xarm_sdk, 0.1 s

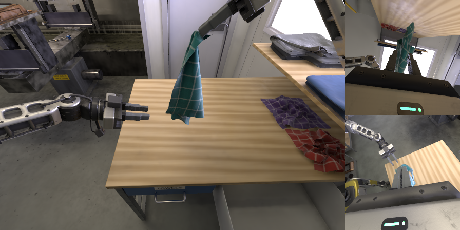R 506 -77 1254, 13 73 -67, 98 -18 0, 2. L 461 90 1020, 21 -93 -31, 97 22 0, 28. Base. Head 0 46. Camera 121 0 1357, 70 0 -72, 0 -100 0
right.set_servo_cartesian([505.9, -77.1, 1253.5, -179.9, -48.2, 79.7])
right.set_gripper_position(14)
left.set_servo_cartesian([460.7, 90.3, 1019.8, 179.7, 71.8, 102.6])
left.set_gripper_position(215)
base.move(0.0, 0.0, 0.0)
head.move(-0.1, 45.7)

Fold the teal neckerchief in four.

right.set_servo_cartesian([505.8, -77.3, 1253.6, -179.8, -48.2, 79.7])
right.set_gripper_position(0)
left.set_servo_cartesian([470.0, 65.4, 1023.6, 179.8, 71.8, 98.2])
